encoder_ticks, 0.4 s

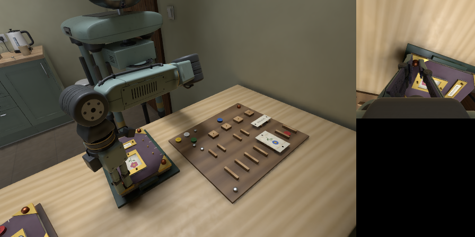R joints -7 112 84 85 -111 -98 -3, 650 -337 916, 0 0 -100, -98 -21 0, 14. Torso joints 544. Base. Camera 1003 -375 1324, -66 48 -58, 64 76 -10
1965,3320,3000,3018,782,937,2016,14,544,0,0,2048

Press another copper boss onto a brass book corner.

1966,3327,3007,3012,771,942,2022,23,543,0,0,2048
